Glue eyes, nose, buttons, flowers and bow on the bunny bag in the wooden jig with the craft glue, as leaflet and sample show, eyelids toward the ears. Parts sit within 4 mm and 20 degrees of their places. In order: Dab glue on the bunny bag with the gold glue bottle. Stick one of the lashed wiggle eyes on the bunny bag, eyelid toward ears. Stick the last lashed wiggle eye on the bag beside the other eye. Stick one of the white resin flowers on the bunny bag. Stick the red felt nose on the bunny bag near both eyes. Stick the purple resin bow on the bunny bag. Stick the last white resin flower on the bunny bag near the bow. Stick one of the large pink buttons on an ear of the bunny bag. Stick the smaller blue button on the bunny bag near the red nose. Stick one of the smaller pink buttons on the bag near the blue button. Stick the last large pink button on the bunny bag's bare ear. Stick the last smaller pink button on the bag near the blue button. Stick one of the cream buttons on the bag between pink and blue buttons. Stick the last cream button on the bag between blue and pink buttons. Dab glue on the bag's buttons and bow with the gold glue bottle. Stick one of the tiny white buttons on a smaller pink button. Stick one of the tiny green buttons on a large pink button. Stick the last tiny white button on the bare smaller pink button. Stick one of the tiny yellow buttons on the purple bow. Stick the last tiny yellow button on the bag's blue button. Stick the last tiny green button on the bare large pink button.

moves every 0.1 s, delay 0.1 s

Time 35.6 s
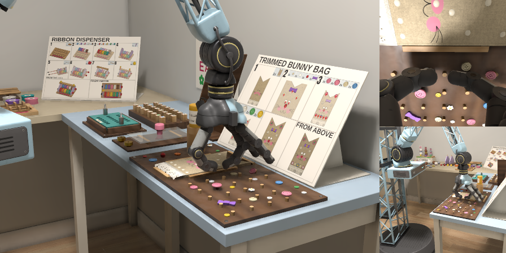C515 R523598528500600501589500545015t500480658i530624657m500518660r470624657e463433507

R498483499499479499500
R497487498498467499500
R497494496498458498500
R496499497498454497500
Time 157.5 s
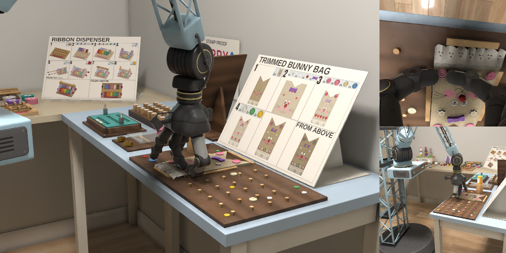C515 R504602533497600506447493585011t500481658i530617664m500515660r470614666e469434484

Rt500499500m500501500
R500498500
R500496500t500498500m500502500
R499493501t500497500i500504497m500504500r500505496
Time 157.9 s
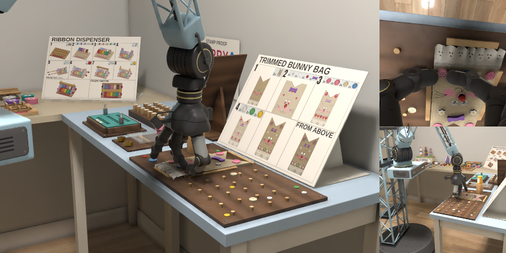C515 R504601533497600506447493585012t500481658i530617664m500516660r470615665e468433483

R494494508i500506495r500507494
R490498515i500506495r500508494
R492502513i500504496r500506495
R498504505i500503497
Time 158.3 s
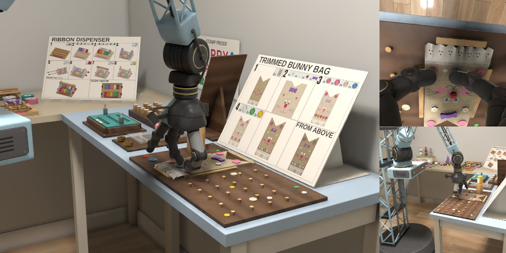C515 R501600537497600506447494585018t500478658i530623659m500520660r470623659e467432486

R500504500
R500504500r500501499
hold
hold
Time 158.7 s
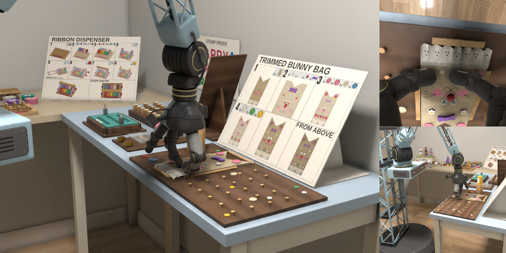C515 R501602537497600506447494585018t500478657i530624657m500520660r470624657e468433487

R500497499
R502492498
R508485491500501500500
R516482483500502500500
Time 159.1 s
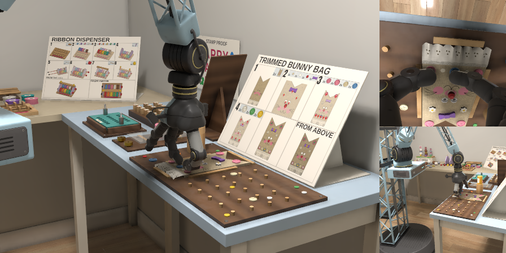C515 R502598536497600506447494585018t500478658i530624657m500520660r470625657e466431484

R526488470500503500500
R534496461499503500500
R539500457499504500500
R539500457499504500500
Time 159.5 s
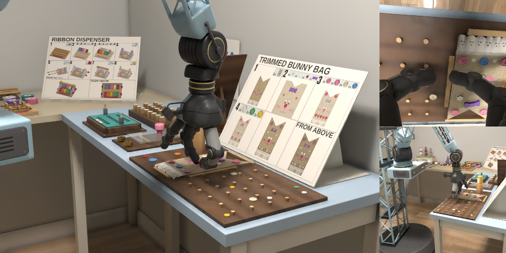C515 R515595521497600505451494587018t500478658i530624657m500520660r470625657e467432473

R539500457499504499500
R539501457499504499500
R538501458499504499500
R536503459498504499500
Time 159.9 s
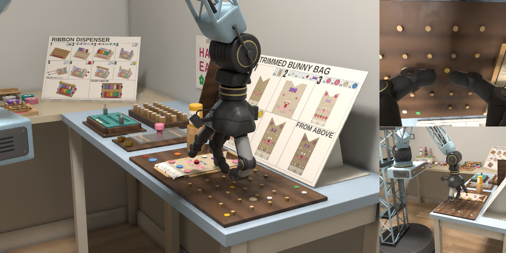C515 R531595503498600505456495590018t500478658i530624657m500520660r470625657e471436463

R527511469
R516517483
R506513493
R502505498
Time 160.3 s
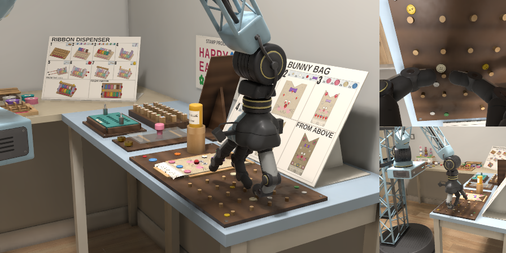C515 R540600494498600504458496591018t500478658i530624657m500520660r470625657e476442459

hold
hold
R499504501500501500500
R498507502
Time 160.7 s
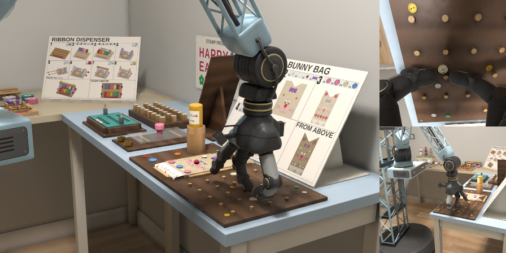C515 R539601494499600503459496591018t500478658i530624657m500520660r470625657e476442459

R499508501
R500507501
R500505500
R500503500
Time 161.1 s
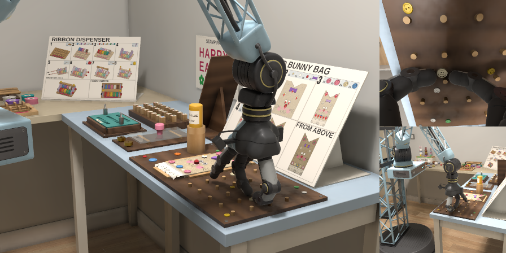C515 R539604494499600503459496591018t500478658i530624657m500520660r470625657e478444460

R500501500
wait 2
R499501500
hold
R500501500
R500501500
